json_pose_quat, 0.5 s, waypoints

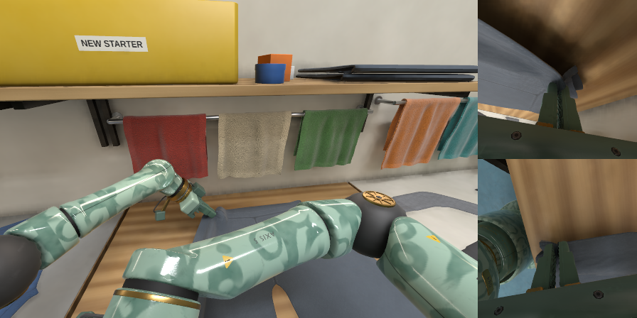R 348 91 66, -9 17 -98, 99 10 -7, 7. L 730 40 49, 18 -58 -79, 95 30 0, 4. Base. Head -5 25. Camera 252 -8 460, 90 -8 -42, -9 -100 0
{"right": {"position": [0.348, 0.091, 0.066], "rotation": [0.090, -0.669, -0.737, -0.035], "gripper": 0.007}, "left": {"position": [0.730, 0.040, 0.049], "rotation": [0.261, 0.558, 0.764, -0.192], "gripper": 0.004}, "base": [0.000, 0.000, 0.000], "head": [-0.088, 0.437]}

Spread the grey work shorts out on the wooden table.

{"right": {"position": [0.352, 0.045, 0.100], "rotation": [0.104, -0.669, -0.735, -0.016], "gripper": 0.005}, "left": {"position": [0.734, 0.016, 0.066], "rotation": [0.262, 0.557, 0.764, -0.191], "gripper": 0.002}}
